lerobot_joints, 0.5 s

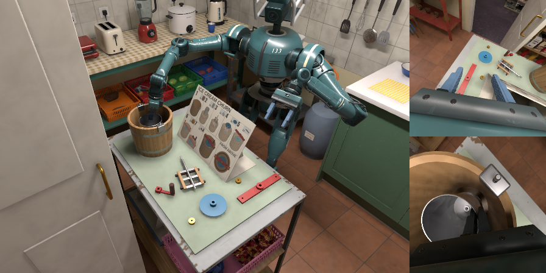R joints 91 39 -100 65 -100 77 75, 620 -333 973, 19 -19 -96, -72 -70 0, 5. L joints 51 58 -29 132 -130 93 50, 481 265 1145, 77 -2 -64, -1 -100 1, 65. Torso joints 435. Base. Camera 1368 623 1835, -60 -48 -64, -63 78 0
{"right_j1.pos": 91.4, "right_j2.pos": 38.5, "right_j3.pos": -100.2, "right_j4.pos": 65.1, "right_j5.pos": -100.1, "right_j6.pos": 77.4, "right_j7.pos": 74.8, "right_grip.pos": 5, "left_j1.pos": 51.1, "left_j2.pos": 58.3, "left_j3.pos": -28.5, "left_j4.pos": 132.3, "left_j5.pos": -130.0, "left_j6.pos": 92.9, "left_j7.pos": 49.5, "left_grip.pos": 59, "t1.pos": 435.2, "forward.pos": 0.0, "left.pos": 0.0, "turn_left.pos": 0.0}

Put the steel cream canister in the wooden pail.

{"right_j1.pos": 91.4, "right_j2.pos": 38.5, "right_j3.pos": -100.2, "right_j4.pos": 65.0, "right_j5.pos": -100.1, "right_j6.pos": 77.3, "right_j7.pos": 74.8, "right_grip.pos": 22, "left_j1.pos": 51.1, "left_j2.pos": 58.3, "left_j3.pos": -28.5, "left_j4.pos": 132.3, "left_j5.pos": -130.0, "left_j6.pos": 93.0, "left_j7.pos": 49.5, "left_grip.pos": 59, "t1.pos": 435.3, "forward.pos": -0.1, "left.pos": 0.0, "turn_left.pos": 0.0}
